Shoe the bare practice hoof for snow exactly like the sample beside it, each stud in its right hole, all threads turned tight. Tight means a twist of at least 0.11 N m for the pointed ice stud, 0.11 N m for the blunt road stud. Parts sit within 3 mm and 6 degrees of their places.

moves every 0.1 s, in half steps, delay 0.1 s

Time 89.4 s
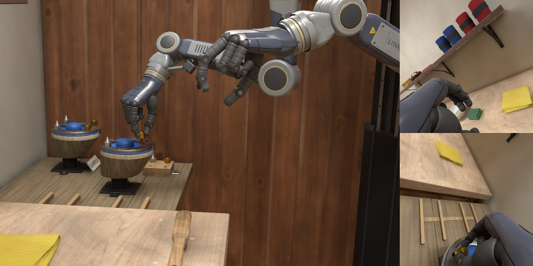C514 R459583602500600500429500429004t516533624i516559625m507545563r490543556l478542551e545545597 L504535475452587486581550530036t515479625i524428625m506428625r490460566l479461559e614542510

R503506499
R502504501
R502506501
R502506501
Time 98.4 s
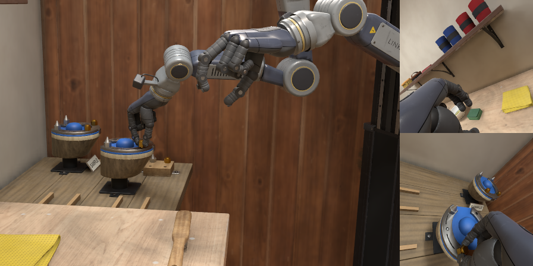C514 R459588602500600499432501573003t513534624i515560626m506545562r490542556l478541551e556545601 L504535475452587486581550530036t515479625i524428625m506428625r490460566l479461559e614542510

R498498499501606498500
R498498499501604498500
R500498500501604498500
R500498500501604498500
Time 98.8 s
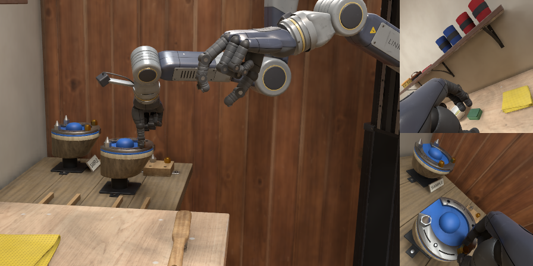C514 R459588602499600499504501600003t514534624i515560626m506545562r489542556l478541551e537544594 L504535475452587486581550530036t515479625i524428625m506428625r490460566l479461559e614542510

R500496500499588497500
R500496500499548497500
hold
hold
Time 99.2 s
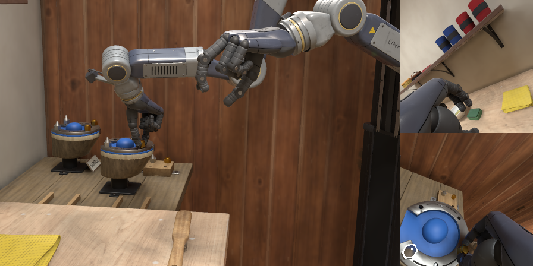C514 R459588602500600500552500585003t514535624i515561626m506545562r489542556l478541551e522539587 L504535475452587486581550530036t515479625i524428625m506428625r490460566l479461559e614542510

hold
R500496500501494498500t503512496i502488496
R500496500500482500500t500502499i500498499
R500498500500450500500t500499500i500501500
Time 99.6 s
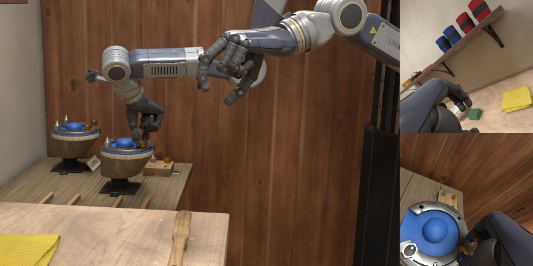C514 R459588602500600500549500587004t514534624i515561626m506545562r489542556l478541551e522539587 L504535475452587486581550530036t515479625i524428625m506428625r490460566l479461559e615542510

R500496500500416500500t500497500i500502500
R502496501500400500500t500496500i500502500
R504498500500398500500t500494500i500504500m500500502r500499501l500499501
R504500500500400500500i500503499r501497503
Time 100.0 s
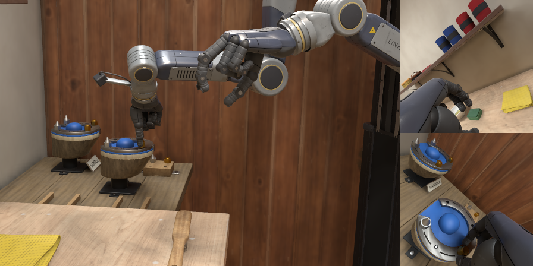C514 R458588602500600500488500599009t514531624i515565626m506545562r489542556l478541551e535544593 L504535475452587486581550530036t515479625i524428625m506428625r490460566l479461559e615542510

R503500499500400500500i500501499m500499507r500499506l501498505
R503500499500398500500m500499508r500499505l501499504
R502500501499400502500l501498504
R502500501499410502500m500501503r500500502l500500504
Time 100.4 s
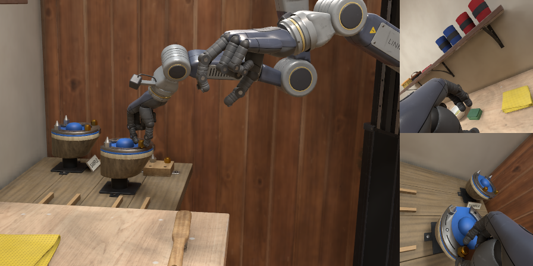C514 R459588602501600500422501562013t514527624i515567625m507544570r490540562l478539555e554545601 L504535475452587486581550530036t515479625i524428625m506428625r490460566l479461559e614542510

R503500504500418500500t501500500m500500502r500500502
R503500504500422500500m500500502r500500502
R502500501499424502500r500500502l501500501
R502500501499426502500m500500502r500500502l501500501
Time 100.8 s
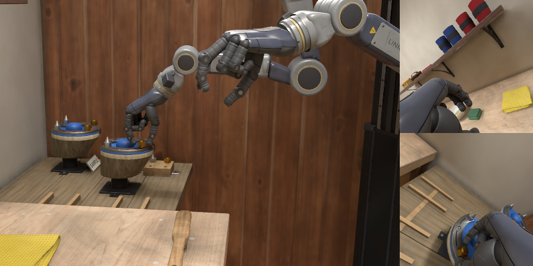C514 R459588602501600500400501504013t515527624i515567625m507544573r490540564l478539559e562544602 L504535475452587486581550530036t515479625i524428625m506428625r490460566l479461559e614542510

R502500501500422500500
R502498501500416500500
R502498501500412500500
R503498499500406500500
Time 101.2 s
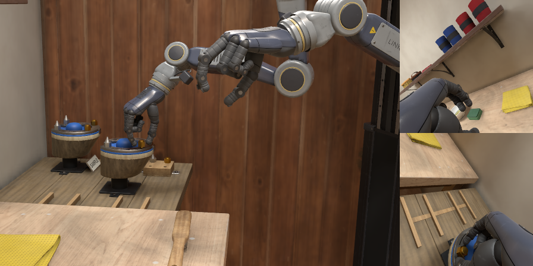C514 R459588602500600500416500446013t515527624i515567625m507544574r490540566l479539560e554545598 L504535475452587486581550530036t515479625i524428625m506428625r490460566l479461559e614542510

R503498499500400500500
R502498501500398500500
R502500501500398500500
R504500502500398500500
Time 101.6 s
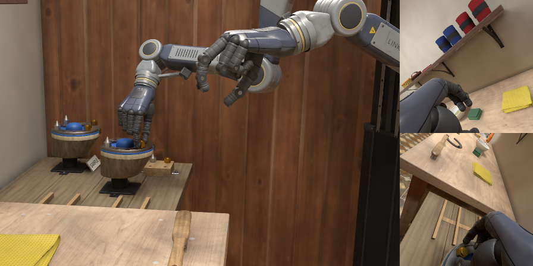C514 R459588602500600500475500403013t515527624i515567625m507544574r490540566l479539560e532543597 L504535475452587486581550530036t515479625i524428625m506428625r490460566l479461559e614542510

R504498502500398500500
R502498501500398500500
R501498503500416500500
R504498502500456500500
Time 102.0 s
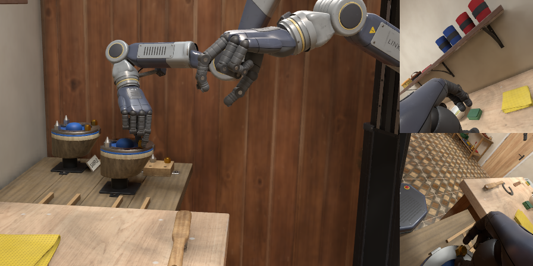C514 R459588602500600499550499413013t515527624i515567625m507544574r490540566l479539560e515537601 L504535475452587486581550530036t515479625i524428625m506428625r490460566l479461559e615542510

hold
R503498499502498501500
hold
hold
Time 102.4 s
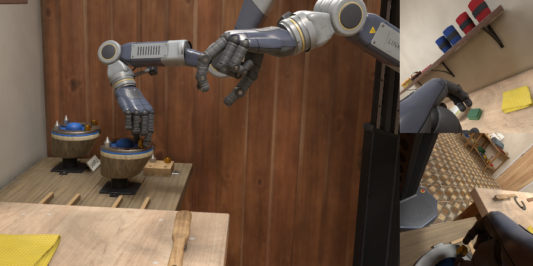C514 R459588602500600500560500420013t515527624i515567625m507544574r490540566l479539560e512535603 L504535475452587486581550530036t515479625i524428625m506428625r490460566l479461559e615542510

R501500498500502500500t500505500i500497500
R501500498500504500500
R502500501500506500500i500497500
R502500501500508500500t500504500i500496500
R503500499500516500500t500504500
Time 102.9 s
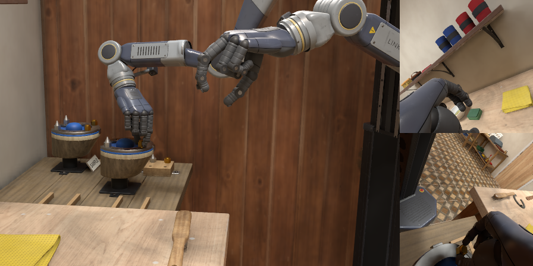C514 R459588602500600500558500418008t515531624i515564625m507544574r490540566l479539560e512535602 L504535475452587486581550530036t515479625i524428625m506428625r490460566l479461559e615542510

R503500499500530500500t500504500i500496500
R503500499500562500500t500504499i500497499
R504500497500594500500t502511496i502490497m500500497r500501498l500500498
R504500497500606500500t503519493i503483494r500500497
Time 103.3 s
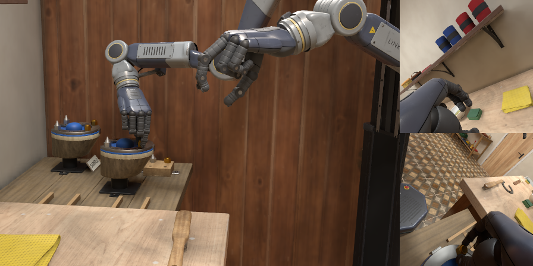C514 R458588602501600500533500406005t515533625i515562625m507544574r490540566l479539560e516538601 L504535475452587486581550530036t515479625i524428625m506428625r490460566l479461559e615542510

R504500497500608500500t503520492i503483493m500500497r500500497l501500497
R504500497502610501500t503521492i503483493m500500497r500500497
R504498497502608501500m500500497r500500497l501501498
R504498497499600502500t504521493m500500497r500500497l500500498
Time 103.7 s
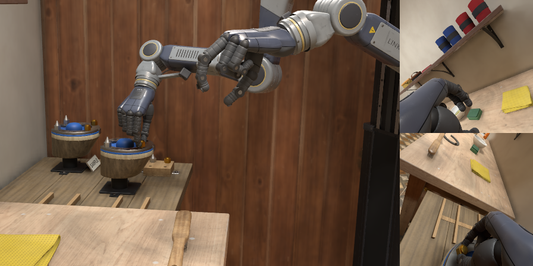C514 R459589602501600500453501412004t514533624i516560625m507544571r490540562l479539557e536544596 L504535475452587486581550530036t515479625i524428625m506428625r490460566l479461559e614542510

R504498497499594502500m500500497r500500497l500500498
R504498497500588500500
R503498495502582501500t506520493i502483494m500500497r500501497l500501498
R503498495502578501500
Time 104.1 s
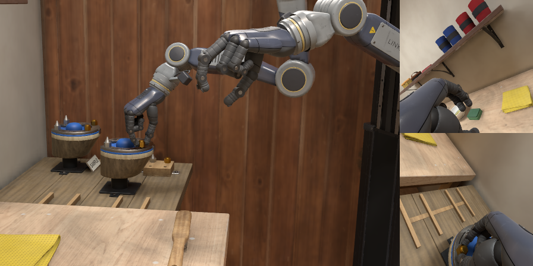C514 R459589603501600500406501466003t513534624i517560625m507544567r490540559l479540554e557545599 L504535475452587486581550530036t515479625i524428625m506428625r490460566l479461559e614542510

R501498494499576502500m500500497l500501498
R501498494500574500500
R499498493502576501500m500501498r500501499l500501498
R498500495502584501500
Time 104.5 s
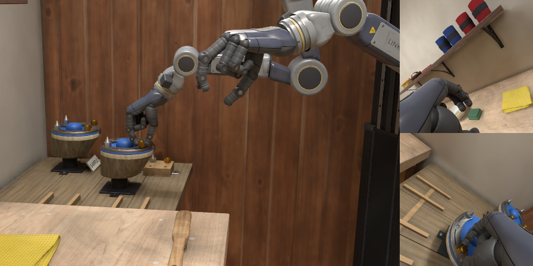C514 R459589603501600499403501524003t514534624i516561625m507544564r490541557l478541552e562544602 L504535475452587486581550530036t515479625i524428625m506428625r490460566l479461559e614542510

R498498495502594501500
R498498495503602499500t506520493i502482493r499502499
R497498496501606498500
R497498496501608498500
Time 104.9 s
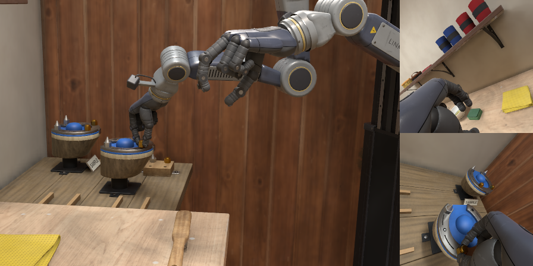C514 R459589602500600499442501581004t514534624i516561625m507545563r490542556l478542551e551545600 L504535475452586486581550530036t515479625i524428625m506428625r490460566l479461559e614542510

R496498498501608498500
R496498498501608498500
R498496499501608498500
R498496499501576498500
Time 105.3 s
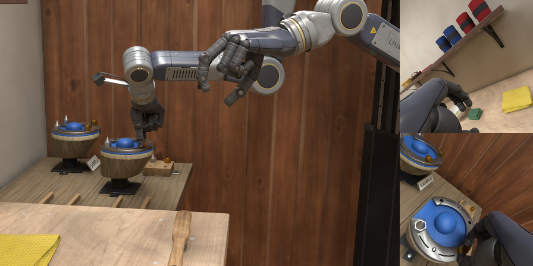C514 R459589602500600499520501598004t515535624i515561625m507545563r490543556l478542551e530542591 L504535474452587486581550530036t515479625i524428625m506428625r490460566l479461559e614542510

R497496501501532498500
hold
hold
R497496501500492500500t504517494i503483494
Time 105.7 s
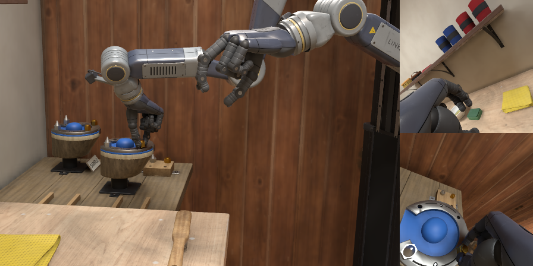C514 R459589602501600500553500585003t516535624i515561625m507545563r490543556l478542551e522539587 L504535475452587486581550530036t515479625i524428625m506428625r490460566l479461559e615542510

R497496501500482500500t501508498i501492498
R497496501499448502500t499500500i500501500
R497496501499414502500t499498500i500502500
R500496500500400500500t500497500i500502500
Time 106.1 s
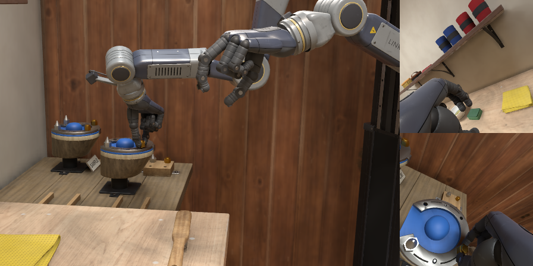C514 R459589602500600499536501593005t515534624i515562626m507545563r490543556l478542551e526541589 L504535475452587486581550530036t515479625i524428625m506428625r490460566l479461559e615542510

R503498499500398500500t500496500i500503500
R503500499500398500500
R503500499502398501500i500501500
R502498501501398503500t500498500m500499505r500499502l500499501
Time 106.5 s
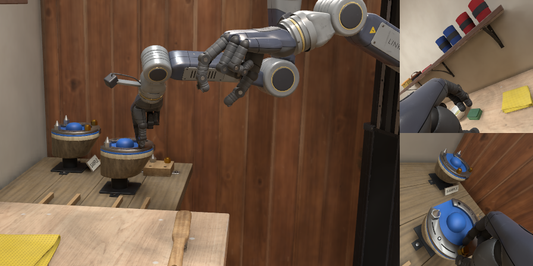C514 R458588602501600499460501592011t515530624i515566626m507545563r490543556l478542551e545545598 L504535475452587486581550530036t515479625i524428625m506428625r490460566l479461559e614542510

R502500501499400502500t500498500m500499506r500498506l501498505
R504500502500410500500t500498500r500498504l500499504
R504500502500418500500m500498505r500498507l501499506
R502500501499422502500
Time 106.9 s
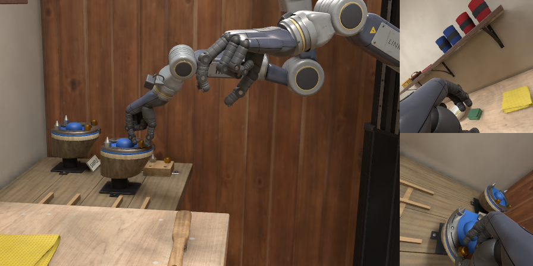C514 R459588602501600500409501540012t515528624i515566626m507544568r490541560l478540554e560544602 L504535475452587486581550530036t515479625i524428625m506428625r490460566l479461559e614542510

R501500503499424502500m499499504r500499504l501499504
R501500503500424500500r500500502l500500502
R502500501500422500500
R503498499499418502500m500501501
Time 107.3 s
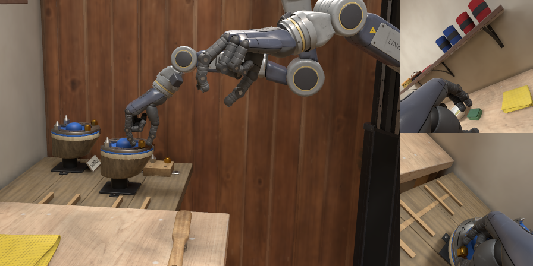C514 R459588602501600500401501483012t515528624i515566626m506542572r490540565l479539559e560544600 L504535475452587486581550530036t515479625i524428625m506428625r490460566l479461559e614542510

R503498499499412502500m500501501
R503498499500406500500m500501501
R502498501500400500500
R502498501500398500500
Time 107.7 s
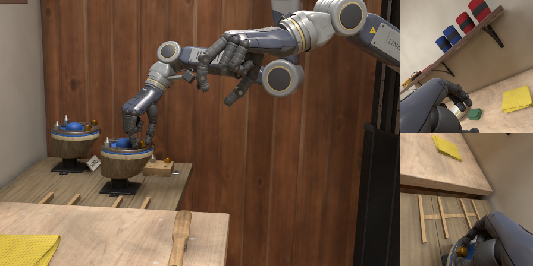C514 R459588602500600500433500426012t515528624i515566626m506543573r490540566l478539559e544545597 L504535475452587486581550530036t515479625i524428625m506428625r490460566l479461559e614542510

R502500501500398500500
R504500502500398500500
R504498502502398501500
R504498502502398501500e427468514
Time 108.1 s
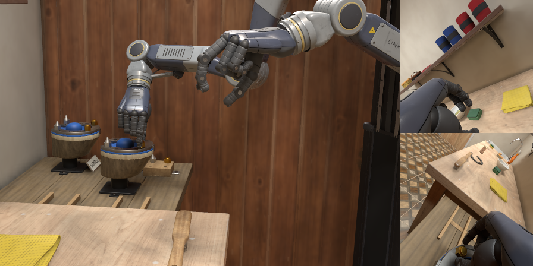C514 R459588602500600499504499400012t515527624i515566626m506543574r490540566l478539559e523540599 L504535475452587486581550530036t515479625i524428625m506428625r490460566l479461559e614542510

R502498501501414498500
R503498499501454498500
hold
hold
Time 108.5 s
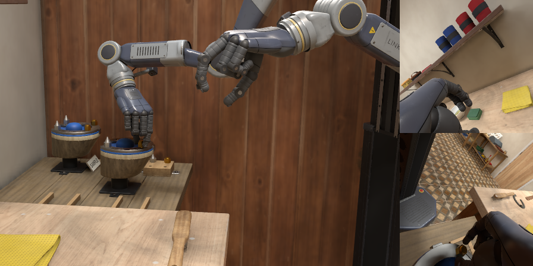C514 R459588602501600500559499420012t515527624i515566626m506543574r490540566l478539559e511535602 L504535475452587486581550530036t515479625i524428625m506428625r490460566l479461559e615542510

R502498501
hold
Rt500505500i500494500
hold
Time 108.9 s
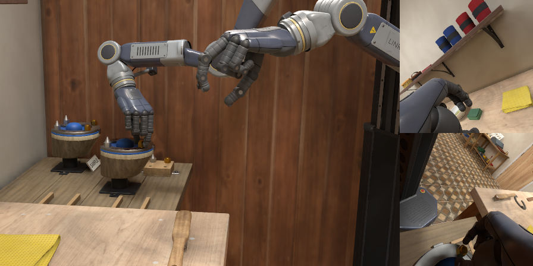C514 R459588602501600500560500420012t515527624i515566626m506543574r490540566l478539559e511535602 L504535475452587486581550530036t515479625i524428625m506428625r490460566l479461559e615542510

R503500499499504502500t500505500i501494500
R503500499499506502500t500505500i500498500
R502500501500510500500t500502499i500496499
R502500501500518500500t501509497i502489496m500500499r500500499l501500499
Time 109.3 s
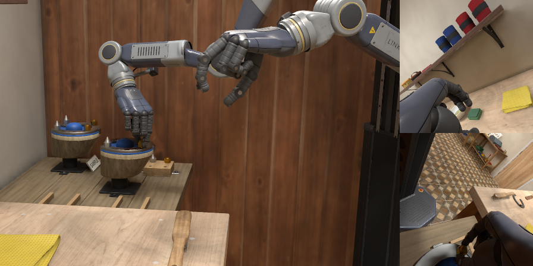C514 R459588602500600499558500418006t515532625i516561626m506543574r490540566l478539559e512535602 L504535475452587486581550530036t515479625i524428625m506428625r490460566l479461559e615542510

R503502499500540500500t502516494i503482493m500500497r500500497l501500497
R501500498500574500500t502519493i503479492
R503500499500598500500m500500497r500500497
R503500499502606501500t502519493i503481493m500500497r500500497l501500498
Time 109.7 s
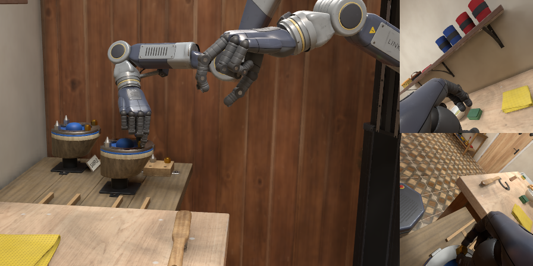C514 R459589602500600500527499404003t515533624i516559625m506544572r490540563l479539557e517538600 L504535475452587486581550530036t515479625i524428625m506428625r490460566l479461559e615542510

R503500499502608501500m500500497l501501498
R503500499500610500500t503519493m500500497r500500497l500501498
R503500499500606500500i503482493m500500497r500501497l500500498
R503500499500598500500
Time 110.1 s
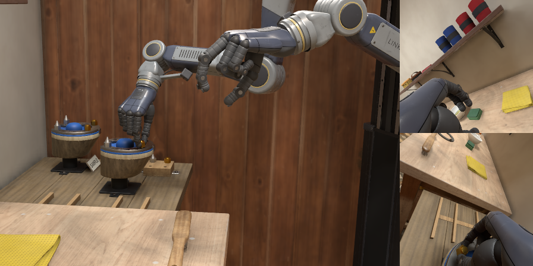C514 R459589602501600500448501415004t514533624i516559625m506544568r490540560l479540555e538544596 L504535475452587486581550530036t515479625i524428625m506428625r490460566l479461559e614542510

R503500499500592500500m500500497r500501497l500501498
R504500497500586500500
R502500496502578501500
R502500496502574501500t504519494m500501498r500501499l500501499
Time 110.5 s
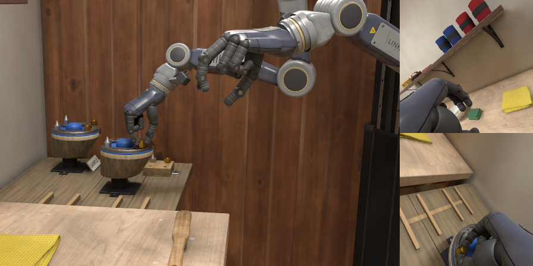C514 R459589602501600499405501470004t514533624i516559625m506544565r490541557l478541552e557545600 L504535475452587486581550530036t515479625i524428625m506428625r490460566l479461559e614542510

R503500495502574501500
R503500495500574500500
R502500496500578500500r500501499
R500500496503586499500
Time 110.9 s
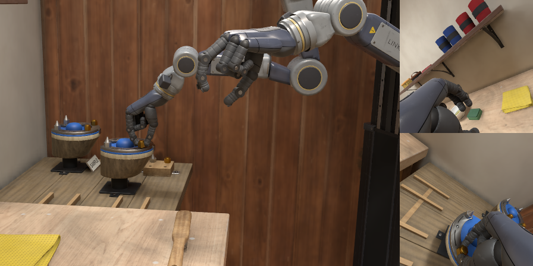C514 R459589602500600499404501526004t514533624i516559625m506545563r490542556l478542551e562544603 L504535475452587486581550530036t515479625i524428625m506428625r490460566l479461559e614542510

R500500496503596499500
R500500496501602498500
R499500497501606498500
R499498497503608499500
